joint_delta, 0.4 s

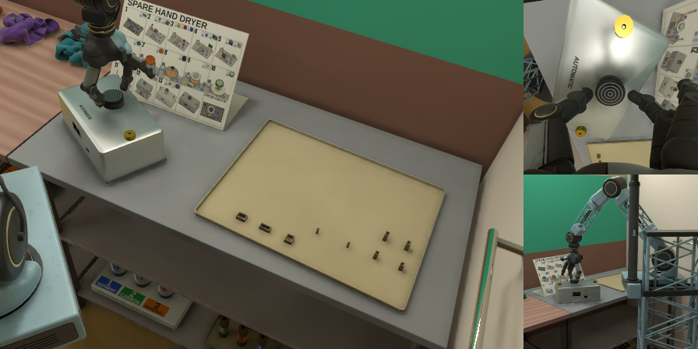R joints -72 32 -17 109 14 40 16, 389 533 997, 1 1 -100, 87 50 1, 61, tips 0 -43 175, 30 114 165, 0 41 178, -30 115 165. Torso joints 551. Base. Camera 196 -561 1823, 37 59 -72, 89 -44 9

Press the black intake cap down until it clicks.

R476484474498467456526501t500500500i500510492m500501500r500509493 B500500500
